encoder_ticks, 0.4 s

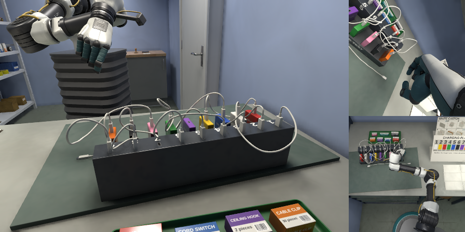R joints 8 66 102 28 -108 60, 346 -615 246, -33 -9 -94, 40 -92 -5, 8, tips 17 31 107, 18 63 108, 6 44 74, -10 40 66, -21 39 59. Torso joints 423. Base. Camera 650 -1125 347, -16 91 -39, 99 17 -2
2138,2804,3209,2369,818,2729,8,17,31,107,18,63,108,6,44,74,-10,40,66,-21,39,59,423,0,0,2048

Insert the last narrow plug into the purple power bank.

2142,2800,3207,2365,816,2724,8,17,30,106,18,64,108,6,44,74,-10,40,66,-21,39,59,423,-84,-23,2058
